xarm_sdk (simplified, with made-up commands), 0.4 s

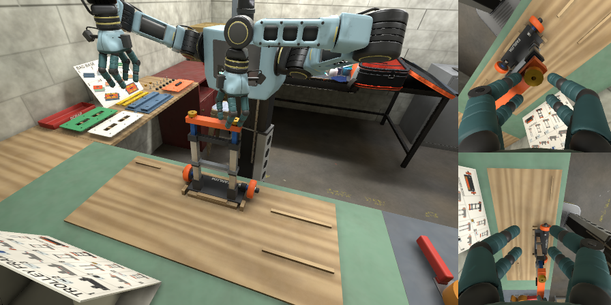R 463 -188 440, -2 0 -100, -97 -22 1, 40, tips 18 -28 131, 19 28 131, -19 28 131, -19 -28 131. L 381 133 365, 7 -5 -100, 58 81 0, 35, tips 18 25 131, 19 -26 131, -19 -25 131, -19 26 131. Base. Camera 876 408 652, -71 -39 -58, -50 86 3
right.set_servo_cartesian([463.4, -187.7, 439.8, 179.2, 0.3, -77.0])
right.set_gripper_position(308)
right.move_thumb(18.4, -28.2, 131.5)
right.move_index(18.6, 28.5, 130.7)
right.move_middle(-18.6, 28.3, 131.3)
right.move_ring(-18.6, -27.9, 131.1)
left.set_servo_cartesian([381.2, 133.0, 364.5, -179.9, 4.8, 144.3])
left.set_gripper_position(267)
left.move_thumb(18.5, 25.4, 131.1)
left.move_index(18.6, -25.8, 131.2)
left.move_middle(-18.6, -25.3, 130.9)
left.move_ring(-18.6, 25.8, 131.4)
base.move(0.0, 0.0, 0.0)

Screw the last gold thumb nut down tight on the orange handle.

right.set_servo_cartesian([463.3, -187.7, 439.8, 179.1, 0.2, -77.0])
right.set_gripper_position(306)
right.move_thumb(18.4, -28.1, 131.5)
right.move_index(18.6, 28.2, 130.7)
right.move_middle(-18.6, 28.8, 131.3)
right.move_ring(-18.6, -28.4, 131.0)
left.set_servo_cartesian([383.4, 136.0, 364.0, -179.8, 4.7, 156.9])
left.move_thumb(18.5, 26.4, 131.1)
left.move_index(18.6, -26.0, 131.3)
left.move_middle(-18.6, -24.6, 130.6)
base.move(0.1, 0.0, 0.0)
